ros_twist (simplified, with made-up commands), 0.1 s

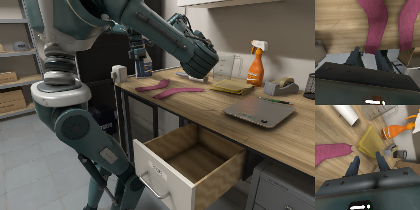R 513 -186 959, 67 -15 -73, 63 -40 66, 48. L 337 64 885, 5 -9 -99, -26 -96 7, 48. Base. Camera -185 -761 1105, 56 74 -38, 79 -61 -3

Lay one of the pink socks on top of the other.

right_twist: {linear: {x: -0.004, y: 0.014, z: -0.012}, angular: {x: 0.00, y: 0.00, z: 0.00}}
right_gripper: {position: 0.048}
left_twist: {linear: {x: 0.000, y: 0.000, z: 0.000}, angular: {x: 0.00, y: 0.00, z: 0.00}}
left_gripper: {position: 0.048}
cmd_vel: {linear: {x: 0.000, y: 0.000}, angular: {z: 0.00}}
